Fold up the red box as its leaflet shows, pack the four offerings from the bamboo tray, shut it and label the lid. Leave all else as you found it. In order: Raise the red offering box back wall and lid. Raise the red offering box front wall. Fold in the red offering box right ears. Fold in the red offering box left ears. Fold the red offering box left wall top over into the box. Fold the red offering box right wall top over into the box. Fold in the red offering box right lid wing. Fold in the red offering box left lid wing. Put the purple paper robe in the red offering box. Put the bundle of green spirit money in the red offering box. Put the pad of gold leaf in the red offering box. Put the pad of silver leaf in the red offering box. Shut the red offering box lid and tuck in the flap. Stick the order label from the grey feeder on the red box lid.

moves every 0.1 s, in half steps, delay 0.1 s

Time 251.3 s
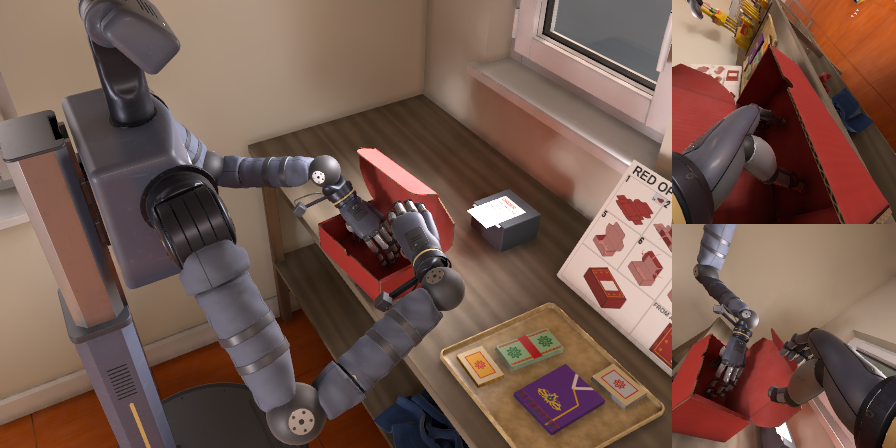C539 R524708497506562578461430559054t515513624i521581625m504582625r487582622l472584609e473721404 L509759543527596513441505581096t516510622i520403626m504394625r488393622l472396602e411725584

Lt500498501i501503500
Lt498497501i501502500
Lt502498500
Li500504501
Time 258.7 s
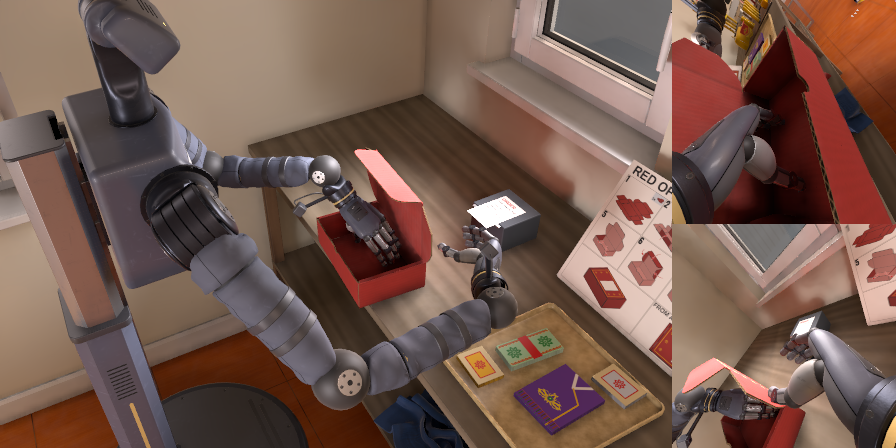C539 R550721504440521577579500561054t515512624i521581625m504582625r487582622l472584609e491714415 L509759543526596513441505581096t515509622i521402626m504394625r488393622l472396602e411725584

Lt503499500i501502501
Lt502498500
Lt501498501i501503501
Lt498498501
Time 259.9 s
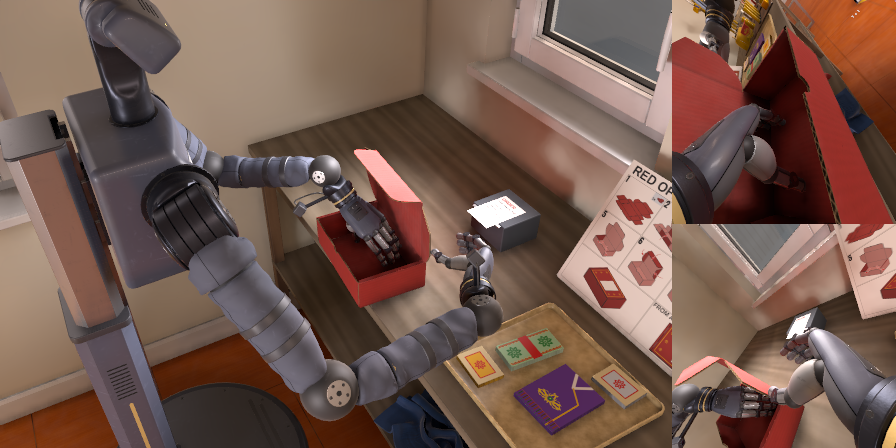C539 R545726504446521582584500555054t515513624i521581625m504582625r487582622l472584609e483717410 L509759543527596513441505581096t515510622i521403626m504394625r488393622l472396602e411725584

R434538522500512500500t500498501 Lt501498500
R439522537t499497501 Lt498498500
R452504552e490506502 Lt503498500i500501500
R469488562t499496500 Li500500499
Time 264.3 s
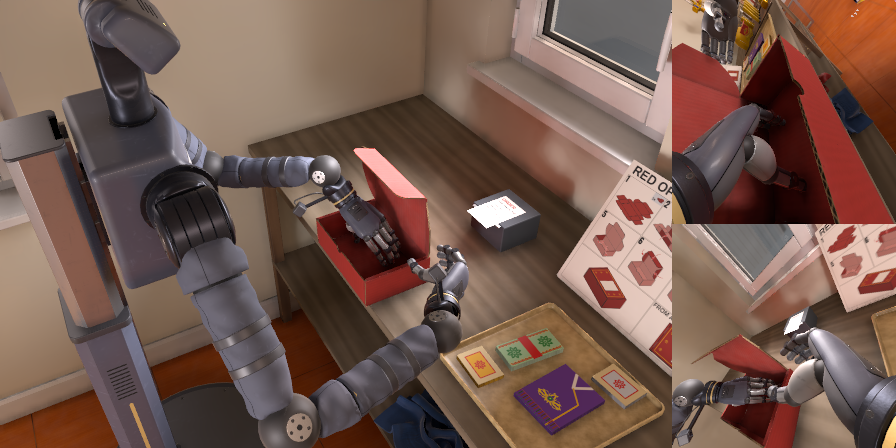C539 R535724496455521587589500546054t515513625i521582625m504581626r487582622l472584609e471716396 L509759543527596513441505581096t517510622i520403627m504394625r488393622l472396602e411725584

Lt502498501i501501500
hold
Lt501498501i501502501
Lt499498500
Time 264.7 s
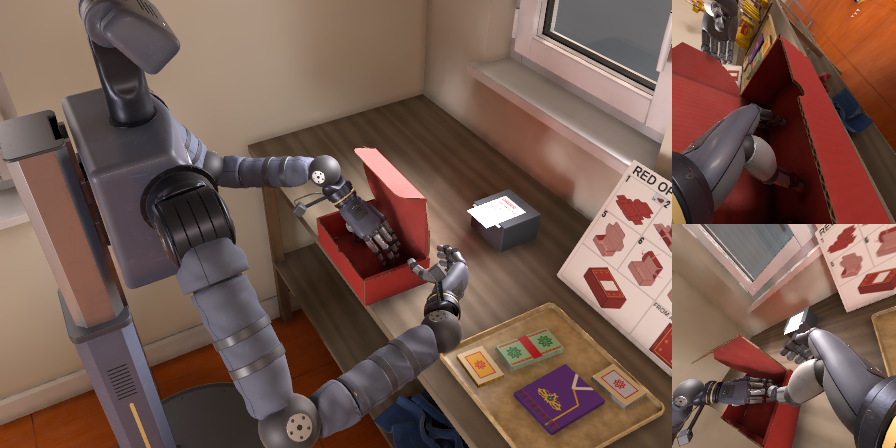C539 R535724496455521587589500546054t515513625i521582625m504581626r487582622l472584609e471716396 L509759543527596513441505581096t516510622i521403626m504394625r488393622l472396602e411725584

Lt503498500i500501500
Lt503499500i501500499
Lt500498500i501499499
Lt502499501i500501500
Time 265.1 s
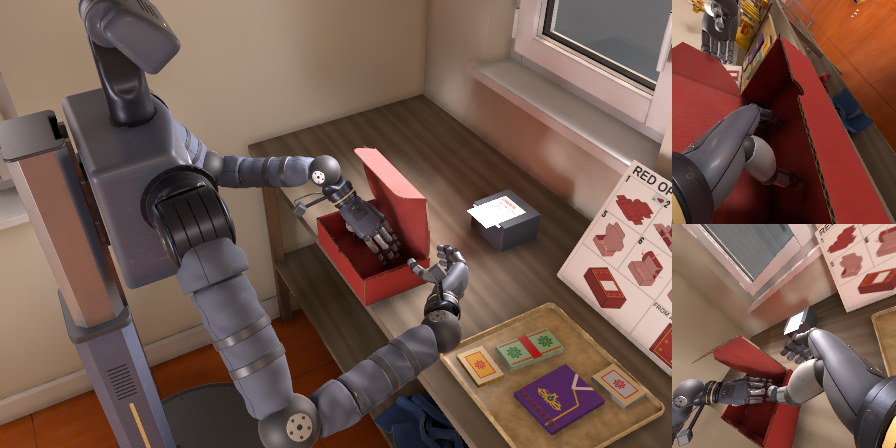C539 R535724496455521587589500546054t515513625i521582625m504581626r487582622l472584609e471716396 L509759543527596513441505581096t516510622i521403626m504394625r488393622l472396602e411725584

Li500502501
Lt504499501i500503501
Lt503499500i500503501
Li500502500
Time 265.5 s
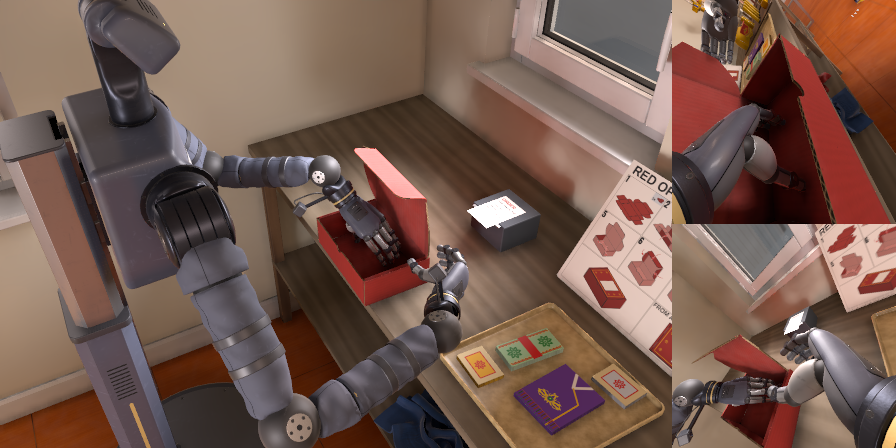C539 R535724496455521587589500546054t515513625i521582625m504581626r487582622l472584609e471716396 L509759543526596513441505581096t516510623i521403626m504394625r488393622l472396602e411725584

Lt500498500
Lt498498500
Lt503498501i501503501
Lt502498501
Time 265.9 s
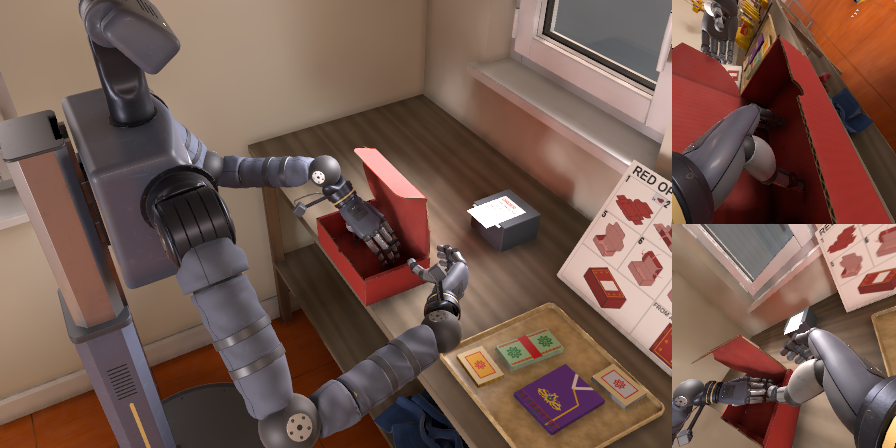C539 R535724496455521587589500546054t515513625i521582625m504581626r487582622l472584609e471716396 L509759543527596513441505581096t515510622i520403626m504394625r488393622l472396602e411725584

Lt502498501i501504501
Lt503498501i501503501
Lt499498500i501502500
Lt503498500
Li501501500
Li500503501
Lt499498501i500504501
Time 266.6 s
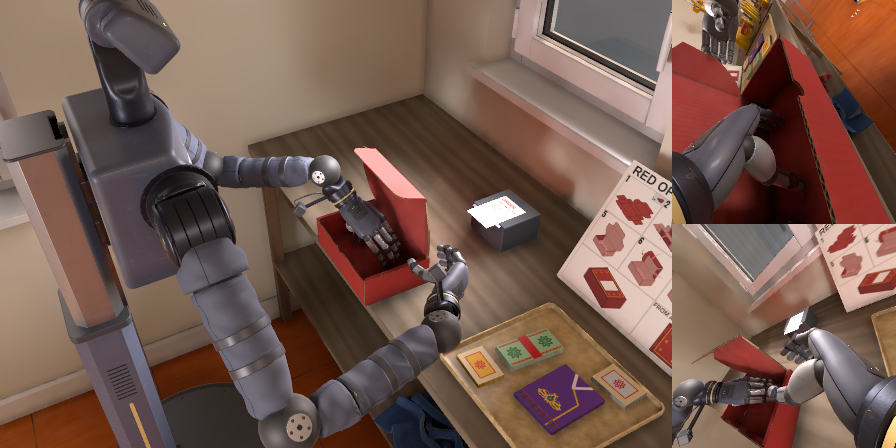C539 R535724496455521587589500546054t515513625i521582625m504581626r487582622l472584609e471716396 L509759543527596513441505581096t516510622i521403626m504394625r488393622l472396602e411725584

Lt503499501
Li500502500
Lt503498501i501502501
Lt501498501i500502501
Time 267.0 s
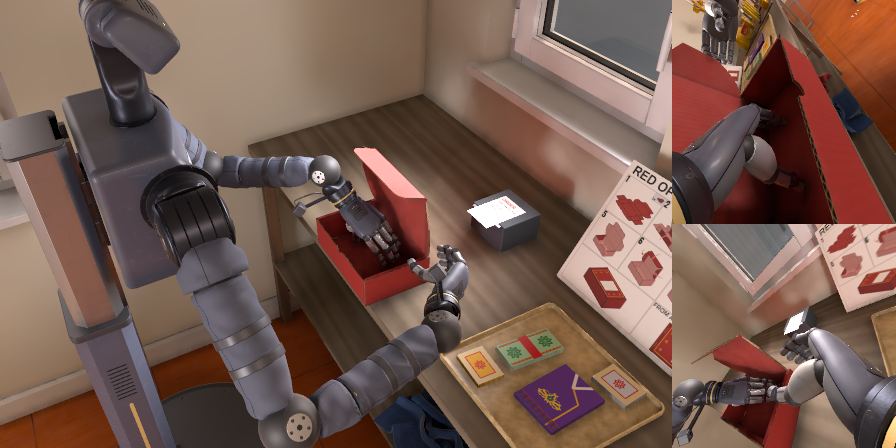C539 R535724496455521587589500546054t515513625i521582625m504581626r487582622l472584609e471716396 L509759543527596513441505581096t516511622i521404626m504394625r488393622l472396602e411725584

Lt500498501
Lt503498500i501500499
Lt503498500i501498499
Lt501498500i501497499
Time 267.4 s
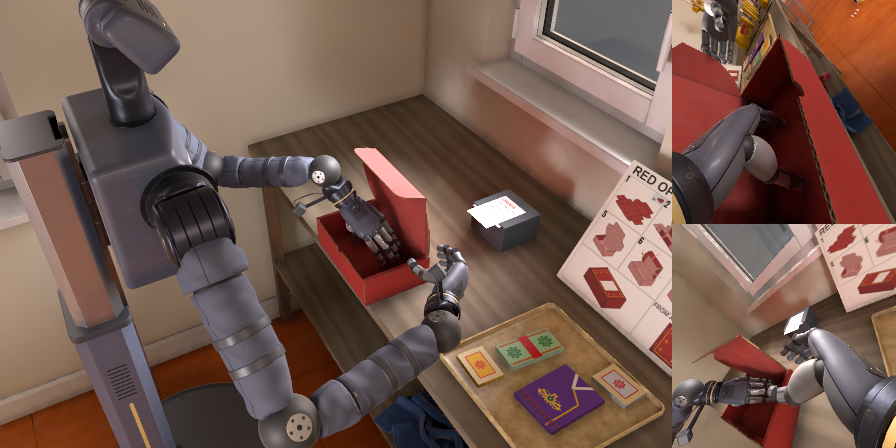C539 R535724496455521587589500546054t515513625i521582625m504581626r487582622l472584609e471716396 L509759543527595513441505581096t516510622i521403626m504394625r488393622l472396602e411725584

Lt498498500i501500500
Lt503499501
Lt503499500
Lt503499501i500502501
Lt499498500i500503501
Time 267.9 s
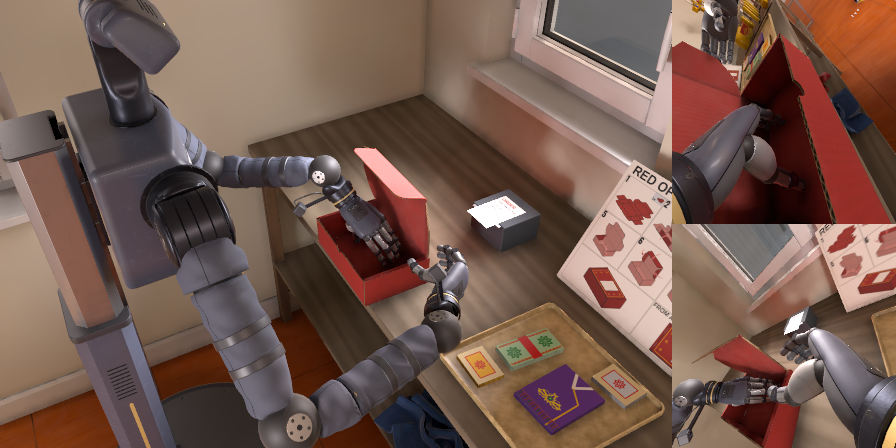C539 R535724496455521587589500546054t515513625i521582625m504581626r487582622l472584609e471716396 L509759543526596513441505581096t516510622i521402626m504394625r488393622l472396602e411725584

Lt503498501i500502501
Lt503499500i500500499
Lt502499500
Lt504499500i500499499
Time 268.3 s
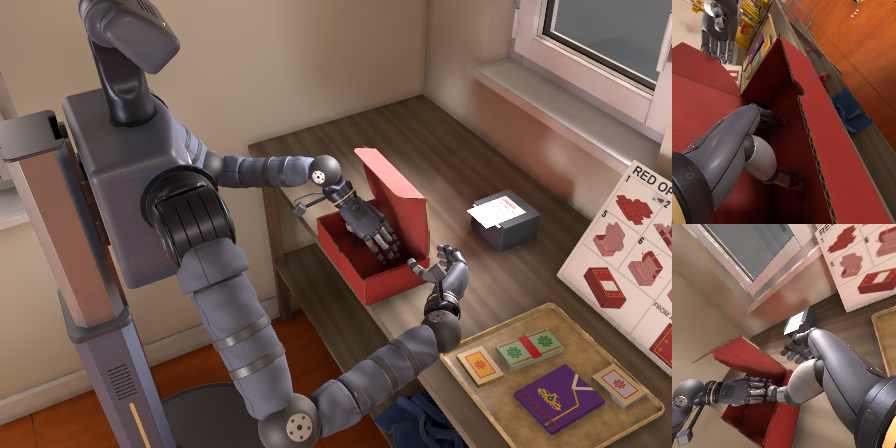C539 R535724496455521587589500546054t515513625i521582625m504581626r487582622l472584609e471716396 L509759543526596513441505581096t516510622i521402626m504394625r488393622l472396602e411725584

Lt502498501
Li500501501
Lt501498501
Lt501499500i500502501
Lt498498500
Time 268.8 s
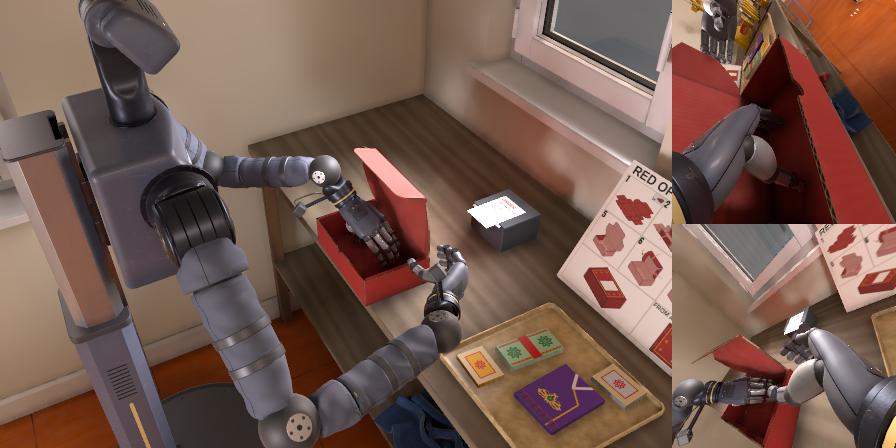C539 R535724496455521587589500546054t515513625i521582625m504581626r487582622l472584609e471716396 L509759543526596514441505581096t516509623i520402626m504394625r488393622l472396602e411725584

Lt503499500i501503500
Li501502500
Lt502499501i501503501
Lt503499501i501505502
hold
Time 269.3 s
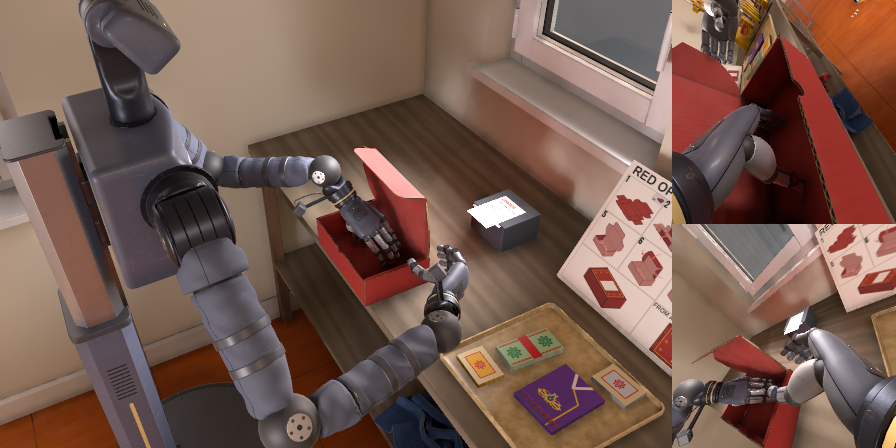C539 R535724496455521587589500546054t515513625i521582625m504581626r487582622l472584609e471716396 L509759543527596513441505581096t516510622i521403626m504394625r488393622l472396602e411725584

Lt502498500i501502500
Lt501498500i500500499
Lt503498500i500498499
Lt502498501
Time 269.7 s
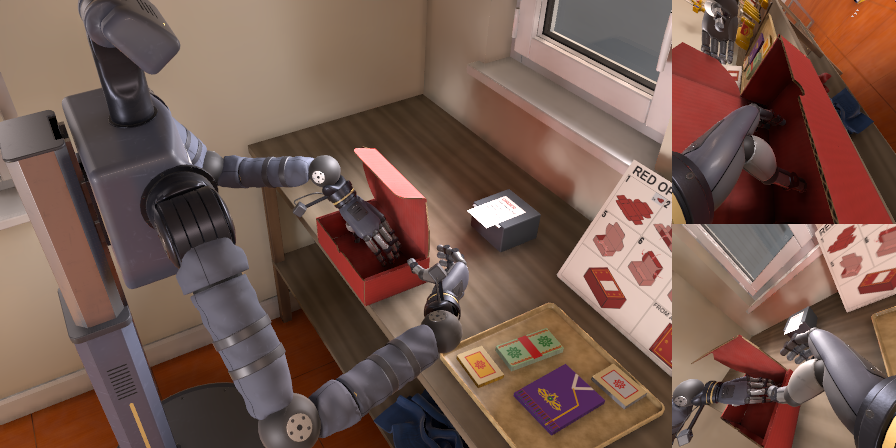C539 R535724496455521587589500546054t515513625i521582625m504581626r487582622l472584609e471716396 L509759543527596513441505581096t516510622i521403626m504394625r488393622l472396602e411725584

Lt501498501
Lt503499501
Lt503499500
Lt503499500
Lt500498500
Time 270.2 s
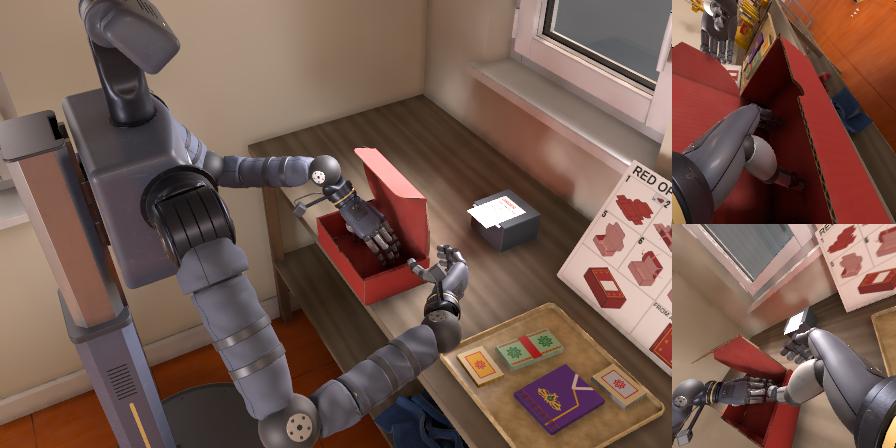C539 R535724496455521587589500546054t515513625i521582625m504581626r487582622l472584609e471716396 L509759543526596514441505581096t516510623i521402626m504394625r488393622l472396602e411725584

Lt502499500i501501500
Lt501499500
Lt503499501
Li500502501
Lt502499501
Lt498498500i500502500
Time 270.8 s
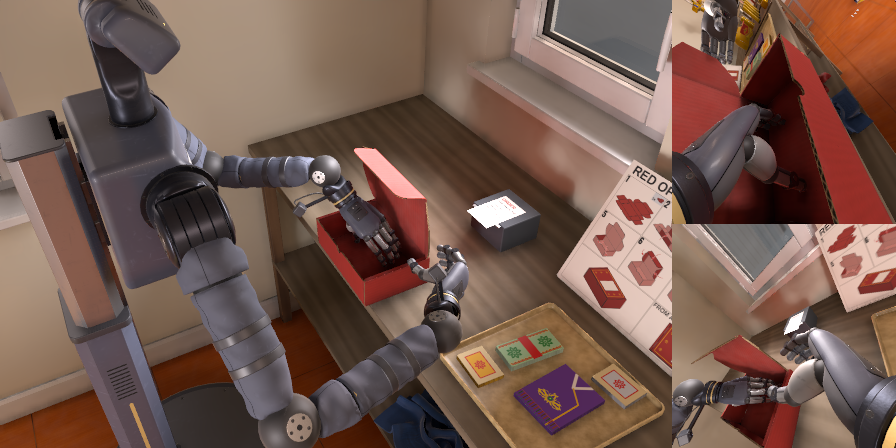C539 R535724496455521587589500546054t515513625i521582625m504581626r487582622l472584609e471716396 L509759543526596513441505581096t516510622i521402626m504394625r488393622l472396602e411725584

Lt503498500i500502500
Lt502498500
Li500505501
Lt500498501i500505502
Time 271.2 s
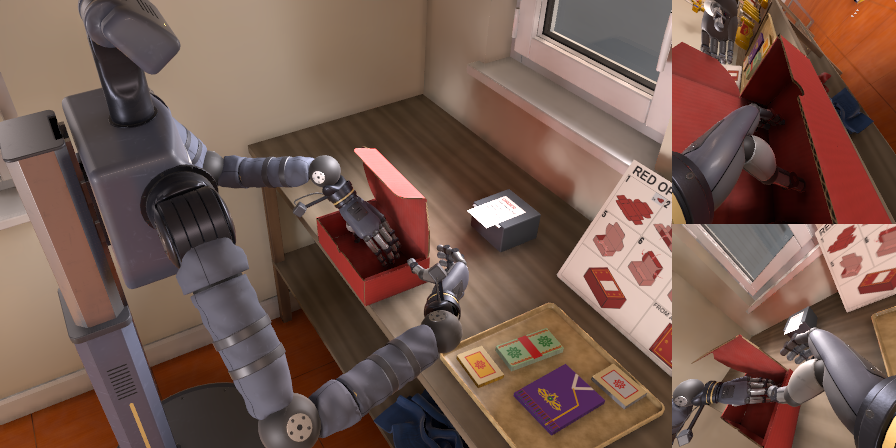C539 R535724496455521587589500546054t515513625i521582625m504581626r487582622l472584609e471716396 L509759543527596513441505581096t516510622i521402626m504394625r488393622l472396602e411725584

Lt502498501
Li501503501
Li501501499
Lt503498501i501498499
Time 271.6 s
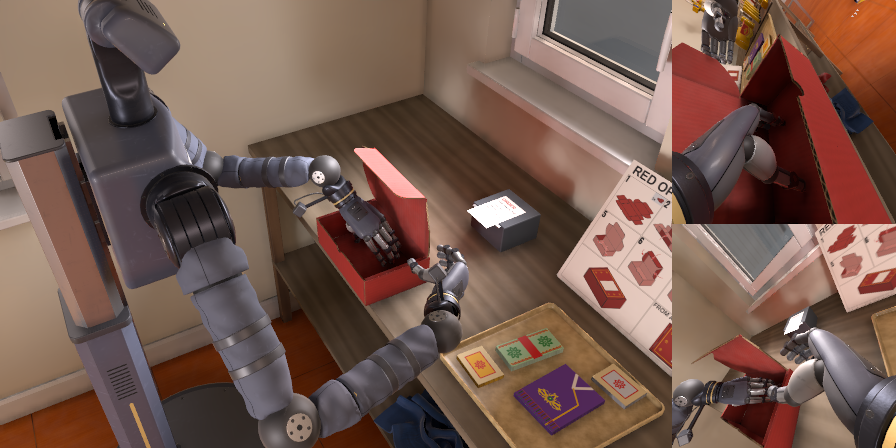C539 R535724496455521587589500546054t515513625i521582625m504581626r487582622l472584609e471716396 L509759543527596513441505581096t516510622i520404627m504394625r488393622l472396602e411725584

Li501495498
Lt501497501i501492498
Lt500497501i501491497
Lt503498500i501490496
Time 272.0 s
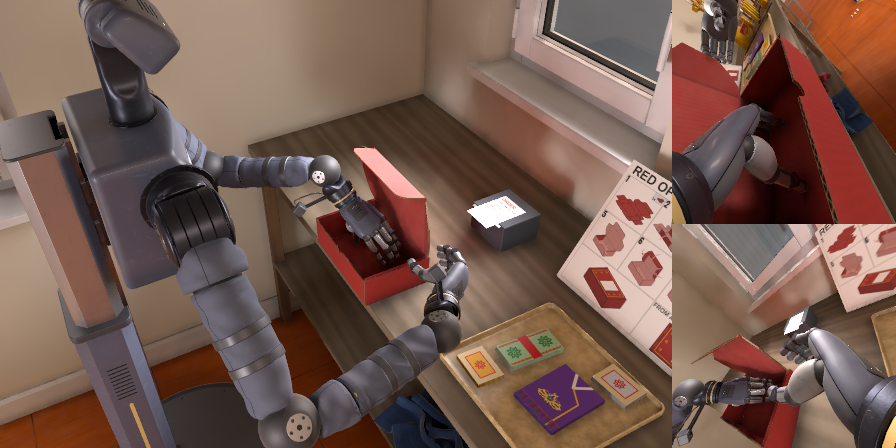C539 R535724496455521587589500546054t515513625i521582625m504581626r487582622l472584609e471716396 L509759543526596514441505581096t516510622i521402627m504394625r488393622l472396602e411725584

Lt502498500i501491496
Lt501498500
Lt503498501i501491497
Lt503498501i500492497
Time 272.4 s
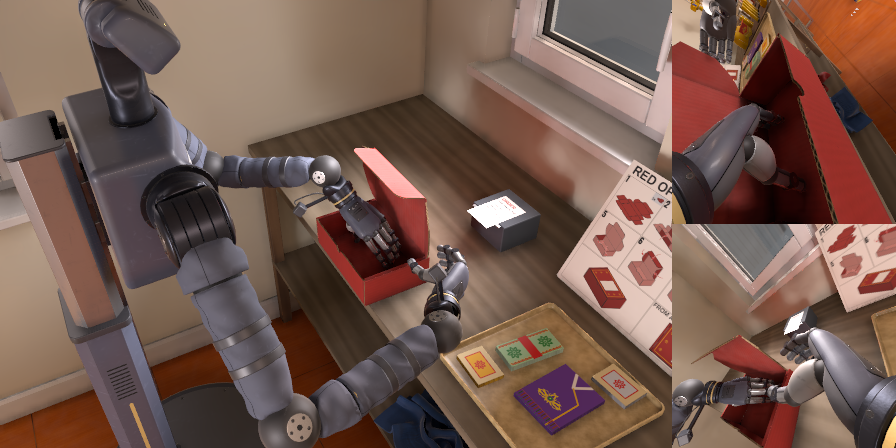C539 R535724496455521587589500546054t515513625i521582625m504581626r487582622l472584609e471716396 L509759543526596514441504581096t515510622i521397625m504394625r488393622l472396602e411725584

Li500495498
R513506501500498500500 L499508503t502498500i499501500
R549520504500494500500 L499518503t501498500i499503501
R581532515500490500500 L499526503t499497500
